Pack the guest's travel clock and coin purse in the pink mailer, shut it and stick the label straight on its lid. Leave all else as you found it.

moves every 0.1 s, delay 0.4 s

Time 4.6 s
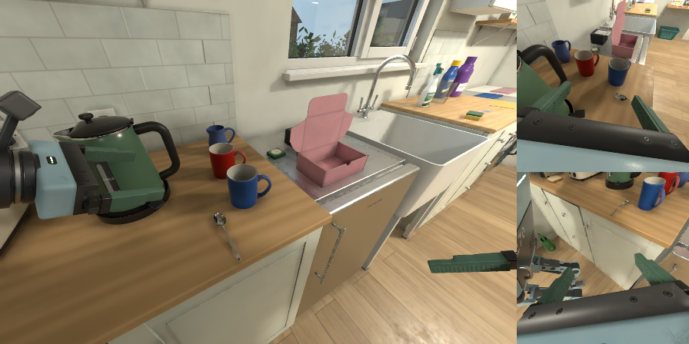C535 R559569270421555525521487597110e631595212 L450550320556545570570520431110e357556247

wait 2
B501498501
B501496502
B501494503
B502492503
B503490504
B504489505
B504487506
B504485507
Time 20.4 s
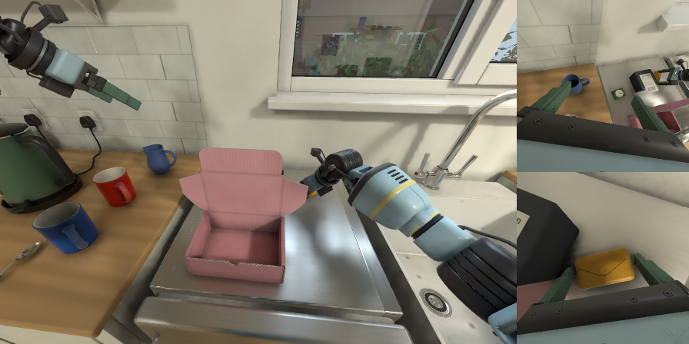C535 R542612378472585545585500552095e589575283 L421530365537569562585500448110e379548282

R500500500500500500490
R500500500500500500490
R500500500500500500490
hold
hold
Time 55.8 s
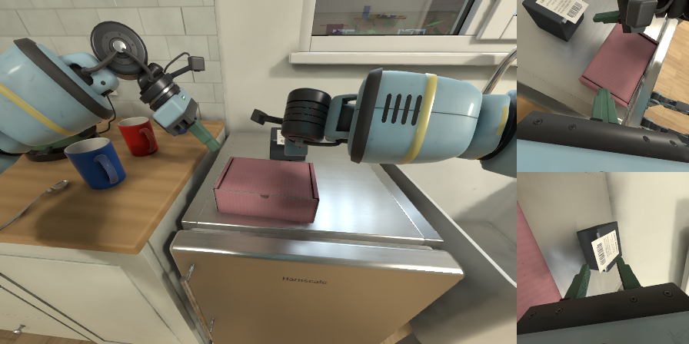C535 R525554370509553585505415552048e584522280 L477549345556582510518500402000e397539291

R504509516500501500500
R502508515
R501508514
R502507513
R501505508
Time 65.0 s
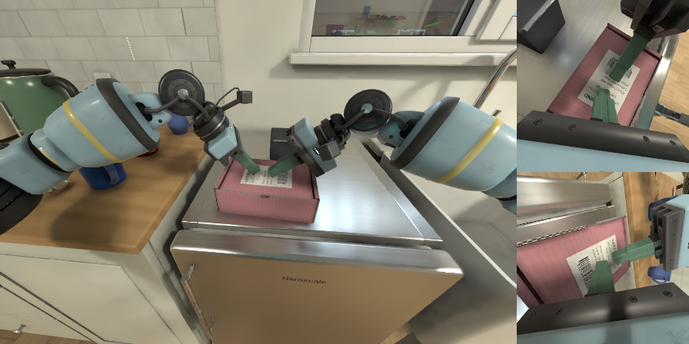C535 R510563338426566512435425510000e603544277 L499563341557581511518501402000e407544296

R514505499
hold
hold
R504504501
R504502501 L500507501
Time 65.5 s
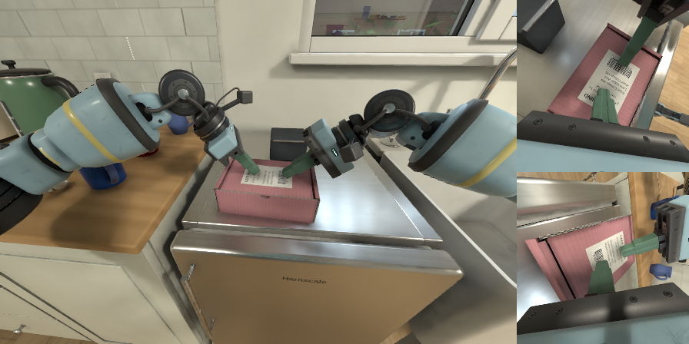C535 R518563337425566513435424510000e608545274 L499563341557581511518501402000e407544296

R504493501 L499498501
R505483500499501499510 L498487500499500501510
R508473493 L491475495
R513471484500500499522 L482470489500500501525
R520472477e519486485 L475471485
R523475474500500500516e523486480 L471475482500500500516
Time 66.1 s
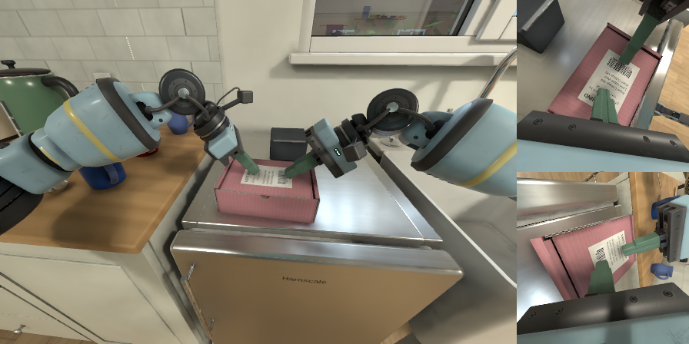C535 R519561337426566512435425511000e607543273 L499562341556582510518500402000e407542296

R525476473e523490479 L468476482
R524475472500499500512 L468475482500500500512
R522481475 L472481484
R518482481 L477482487
R510492489499500500500 L487491492
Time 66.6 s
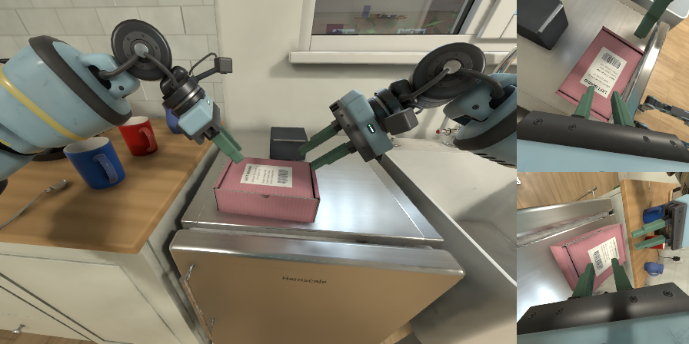C535 R528546326427567513434425511040e618537264 L487548334556582511519501402040e396537290

hold
R500500500 L500501501
hold
hold
hold
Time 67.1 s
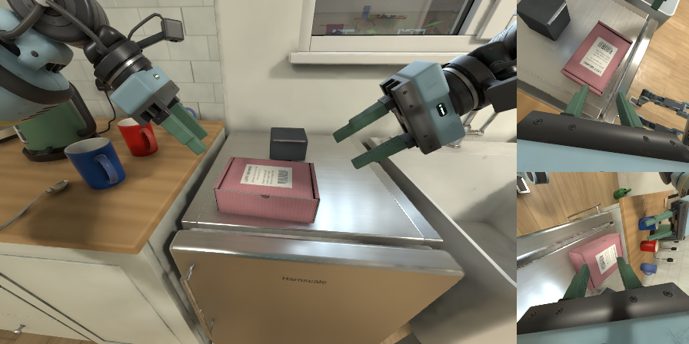C535 R537537316427567512434426511050e624535258 L475538327556582511519501402051e390534286

hold
hold
L500500500
hold
hold
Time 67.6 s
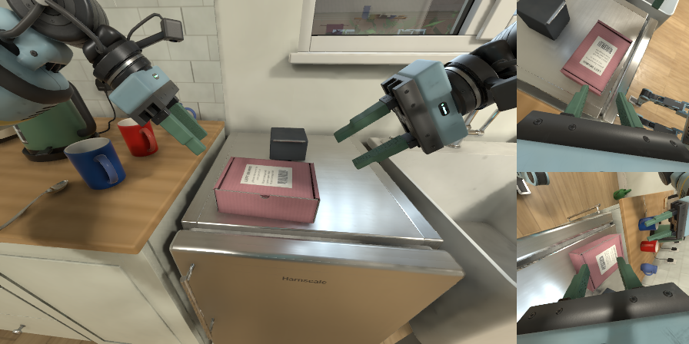C535 R537537316427567512434426511050e623535258 L475539327556582511518500402051e390534286

hold
hold
hold
hold
hold
